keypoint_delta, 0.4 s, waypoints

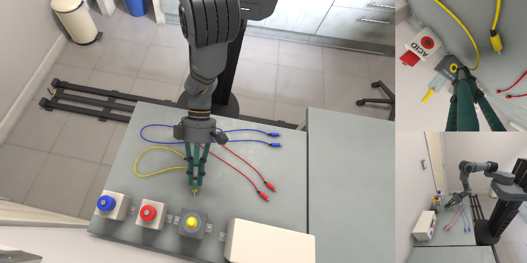R -7 664 138, -5 62 -78, 3 78 62, 15. Base. Camera 722, 0 91 42, 100 0 0

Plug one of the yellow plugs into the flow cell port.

R520507481477512512479488493 B500500500
